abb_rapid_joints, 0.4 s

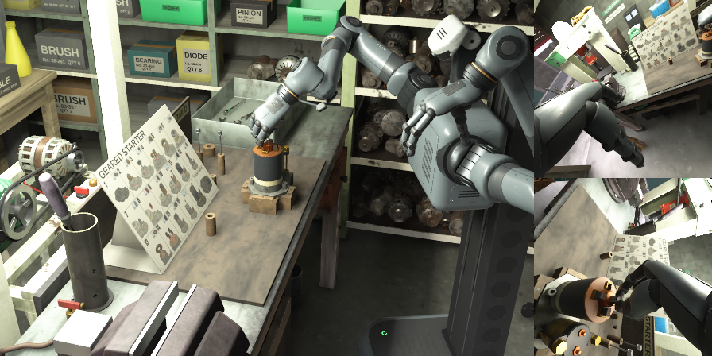R joints 106 74 -88 129 70 -65 32, 558 -99 1011, 30 -38 -88, 72 69 -5, 0, tips 16 36 123, 24 56 125, 6 45 63, -14 43 57. L joints -56 90 125 113 119 -115 27, 250 422 1249, 0 1 -100, -100 0 0, 96, tips 17 13 122, 29 -106 123, 6 -107 125, -18 -107 121. Torso joints 515. Base. Camera 676 1584 1848, -7 -87 -49, -100 8 -1
T_ROB_R: MoveAbsJ [106.3,74.3,-87.7,128.9,69.7,-64.7,31.9], vmax, fine, tool0;
T_ROB_R: g_MoveTo 0.0;
T_ROB_R: Set_thumb [15.9,35.9,123.3];
T_ROB_R: Set_index [24.3,55.6,124.7];
T_ROB_R: Set_middle [5.6,44.7,63.4];
T_ROB_R: Set_ring [-13.6,42.9,56.7];
T_ROB_L: MoveAbsJ [-56.2,90.3,125.5,112.7,119.1,-115.2,26.7], vmax, fine, tool0;
T_ROB_L: g_MoveTo 96.0;
T_ROB_L: Set_thumb [16.9,12.7,122.0];
T_ROB_L: Set_index [29.1,-106.0,123.5];
T_ROB_L: Set_middle [5.6,-106.9,124.6];
T_ROB_L: Set_ring [-18.0,-107.0,121.0];
Set_torso [514.9];
Set_base [0.0,0.0,0.0];

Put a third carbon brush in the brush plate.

T_ROB_R: MoveAbsJ [106.3,74.0,-87.7,128.8,69.6,-64.7,32.1], vmax, fine, tool0;
T_ROB_R: g_MoveTo 0.2;
T_ROB_R: Set_thumb [18.9,45.9,120.3];
T_ROB_R: Set_index [23.3,46.4,121.0];
T_ROB_R: Set_middle [5.6,44.8,63.4];
T_ROB_R: Set_ring [-13.4,42.2,56.3];
